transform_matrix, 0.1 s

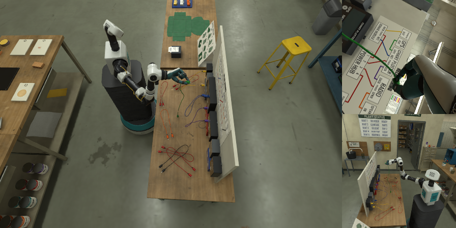R 518 -519 600, 74 -62 -26, 64 77 0, 2, tips 15 36 124, 16 60 125, 7 45 62, -10 43 56, -22 42 51. Base. Camera 372 -1252 1562, 1 47 -88, 99 -12 -5
matrix: -0.203 0.643 0.738 0.518 0.169 0.766 -0.621 -0.519 -0.964 -0.002 -0.264 0.600; gripper: 0.002; thumb: 0.015 0.036 0.124; index: 0.016 0.060 0.125; middle: 0.007 0.045 0.062; ring: -0.010 0.043 0.056; little: -0.022 0.042 0.051
base: 0.000 0.000 0.000

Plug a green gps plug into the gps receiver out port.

matrix: -0.203 0.643 0.739 0.518 0.169 0.766 -0.620 -0.520 -0.964 -0.001 -0.264 0.594; gripper: 0.000; thumb: 0.019 0.069 0.108; index: 0.023 0.026 0.107
